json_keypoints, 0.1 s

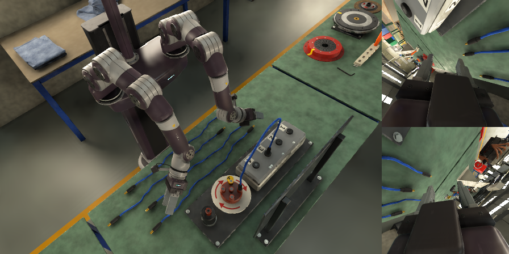R 537 -308 139, 29 -74 -60, 73 -24 64, 58. L 506 255 135, 16 73 -66, -72 -37 -58, 58. Base. Camera 875 -389 1066, -48 35 -81, 68 72 -9
{"right": {"points": [501.6, -219.3, 211.9, 508.3, -299.0, 114.3, 565.3, -317.4, 164.4]}, "left": {"points": [486.8, 167.2, 214.8, 477.7, 240.5, 112.4, 534.4, 269.5, 158.2]}, "base": [0.0, 0.0, 0.000]}

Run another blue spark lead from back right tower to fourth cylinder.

{"right": {"points": [505.0, -253.0, 191.8, 493.9, -340.2, 101.2, 562.3, -351.4, 137.2]}, "left": {"points": [485.2, 170.2, 198.1, 461.0, 246.7, 100.7, 529.3, 268.6, 132.4]}}
